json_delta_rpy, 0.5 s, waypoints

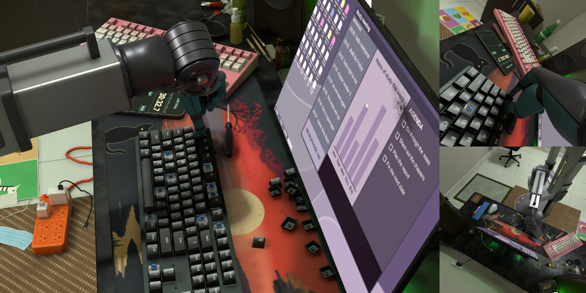R 322 583 40, 11 3 -99, -64 76 -5, 0, tips 16 38 122, 16 62 122, 6 34 78, -8 29 71, -17 31 63. Camera 901 -121 739, -47 61 -63, 81 58 -4

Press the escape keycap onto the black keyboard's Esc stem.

{"arm": {"position": {"x": 0.0, "y": -0.3, "z": -3.0}, "thumb": {"thumb_x": 0.9, "thumb_y": 4.7, "thumb_z": -1.7}, "index": {"index_x": 0.6, "index_y": -4.5, "index_z": -0.9}, "middle": {"middle_x": 0.0, "middle_y": -0.1, "middle_z": -0.2}, "ring": {"ring_x": -0.2, "ring_y": 0.0, "ring_z": -1.4}, "little": {"little_x": 0.5, "little_y": 0.4, "little_z": 1.0}}}
